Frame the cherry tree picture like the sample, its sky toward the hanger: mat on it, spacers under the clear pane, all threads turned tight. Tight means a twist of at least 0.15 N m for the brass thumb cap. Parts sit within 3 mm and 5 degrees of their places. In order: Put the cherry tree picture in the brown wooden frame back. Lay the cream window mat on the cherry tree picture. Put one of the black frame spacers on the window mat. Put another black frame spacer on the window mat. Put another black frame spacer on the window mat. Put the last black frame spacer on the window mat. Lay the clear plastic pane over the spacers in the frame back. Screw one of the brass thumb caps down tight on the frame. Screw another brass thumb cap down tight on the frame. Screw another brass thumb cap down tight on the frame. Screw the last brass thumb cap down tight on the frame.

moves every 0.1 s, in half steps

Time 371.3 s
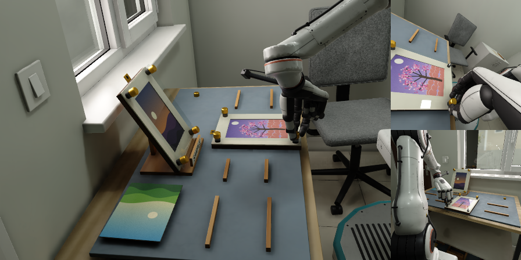C527 R560640501498600499570502571013t521549676i534584678m509582678r486561580l469559572e635542503

R499498503499596498500
R499498503499556498500
R501496502498518501500
hold
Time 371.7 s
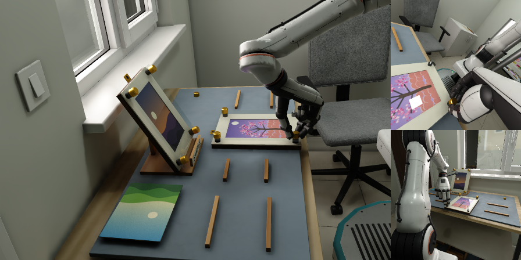C527 R560640501499600500594501533013t521549676i534584678m509582678r486561580l469559572e628545505

hold
hold
Rt503512497
Rt501506499i499497499m500497499
Rt499500500i500501500m500501500
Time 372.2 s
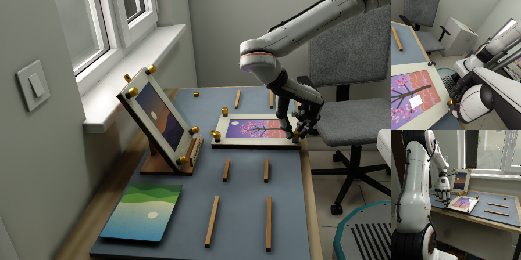C527 R560639501498600499594502533014t521548677i534585678m509583678r486561580l469559572e628545505

Rt500499500
Rt500498500i500501500m500501500
Rt500498500i500502500m500502500
Rt500497500i500503500m500503500
Ri500504500m500504500
Ri500502500
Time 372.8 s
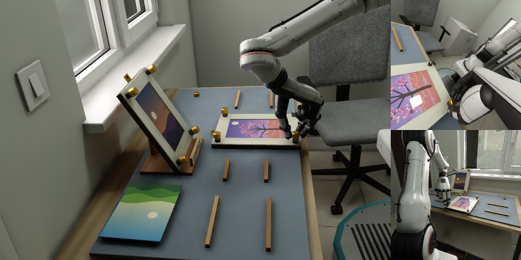C527 R559639501498600500594502533022t521544677i534589678m509587678r486561580l469559572e628545505

Rm500503500r500498503l500499502
Rt501499500r500499505l501497508
R503498501500472500500r500496507l500499506
R503496501500430500500r500498508l500499503
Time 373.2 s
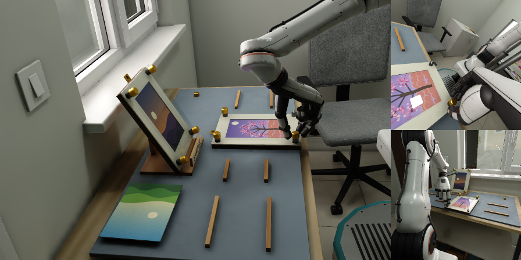C527 R559639501498600499591502541025t521543677i534590678m509590678r486559585l469557578e629544505

R504496501500402500500r500499507l501498504
R503496501500396500500r500500506l502498505
R502496499503396501500r500500503l501499505
R502496499503394501500r500500502
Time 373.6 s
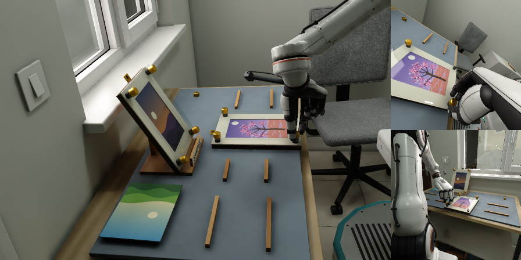C527 R560639501500600498538502592025t521543677i534590678m509590678r486557593l470555583e643539504

R503498501501394502500l500500502
R503498501501394502500
R504496501501396502500
R504496501501394502500
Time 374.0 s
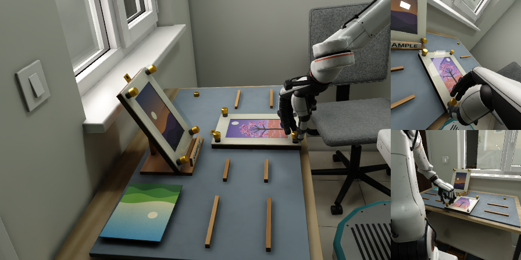C527 R560639501502600499460502592025t521543677i534590678m509590678r486557594l470555585e664534511

R503496501499402503500
R503496501499410503500
R503496501499420504500
R503498501499434504500
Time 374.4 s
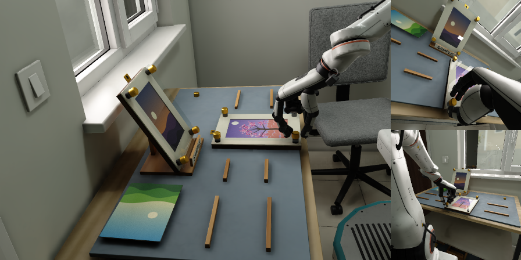C527 R560639501503600500411503545025t521543677i534590678m509590678r486557594l470555585e682535517

R501498502499446503500
R501498502498454501500
R501498504496458501500
R501496504497462503500
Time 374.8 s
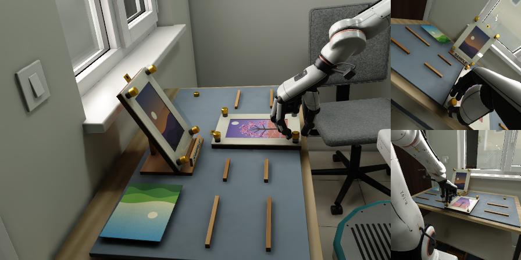C527 R560639501503600500401503510025t521543677i534590678m509590678r486557594l470555585e687536516

R499496503499464503500
R499498503498464501500
R499500503498464501500
R501500502498464501500
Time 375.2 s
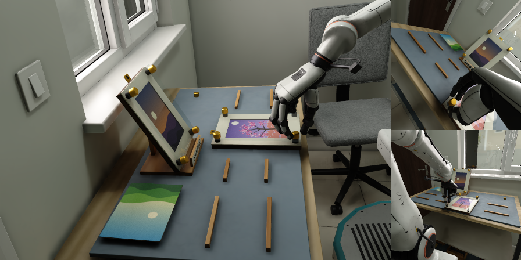C527 R560639501502600501402502482025t521543677i534590678m509590678r486557594l470555585e687536514

R501500502498462501500
R500498500498460501500
R500498500500458500500
R501498502499452498500
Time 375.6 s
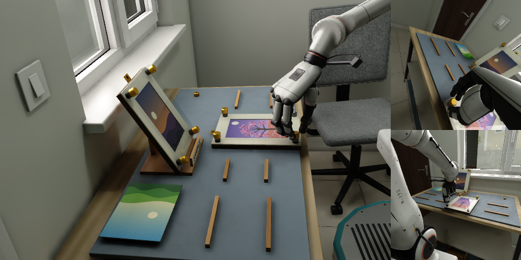C527 R560639501501600502412502453025t522543677i534590678m509590678r486557594l470555585e682535512

R499500503497446499500
R498500501497436499500
R498500501499428498500
R499500503499420498500
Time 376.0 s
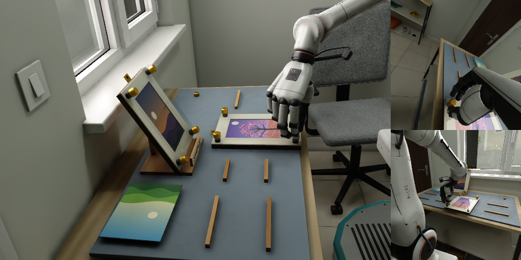C527 R560639501500600502443502418025t522543677i534590678m509590678r486557594l470555585e669534514

R501502502499412498500
R501502502499406498500
R501504502501400496500
R501506502501408496500t500504500i500496500m500495500
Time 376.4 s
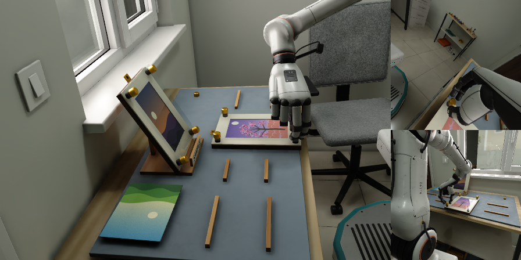C527 R560639501498600502510502401025t522543677i534590678m509590678r486557594l470555585e648537517

R500504500501448496500t500505500i500495500m500494500
Rt500505500i500495500m500494500
Rt500505500i500495500m500494500
Rt500499500i500499500m500494500
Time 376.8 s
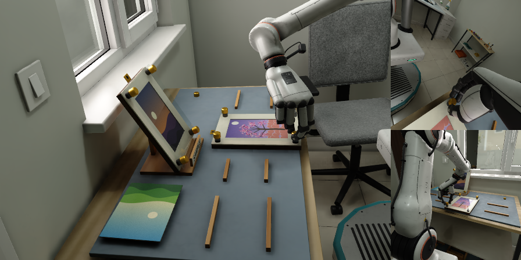C527 R560639501499600501533502406016t521547677i534585678m509583679r486557594l470555585e641539517

R503500501t500502499i499498499m500499499
Rt501508498i499497499m500498498r500500498l500501498
Rt501513496i499494498m500496497r500500496l501500496
R503500501500512500500t501511497i499495499r500500496l501501496
